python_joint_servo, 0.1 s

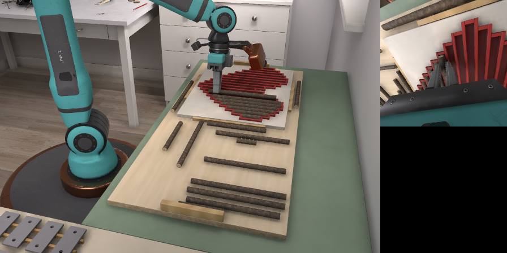R joints -1 -8 125 -12 67 27, 519 -30 52, -7 -19 -98, 34 92 -20, 12. Camera 372 -1155 603, 4 85 -52, 100 -6 -2
arm.servo_j([-0.025, -0.138, 2.188, -0.202, 1.169, 0.463])
arm.gripper.move(0.012)

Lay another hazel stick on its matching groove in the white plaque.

arm.servo_j([-0.027, -0.136, 2.195, -0.203, 1.159, 0.467])
arm.gripper.move(0.000)
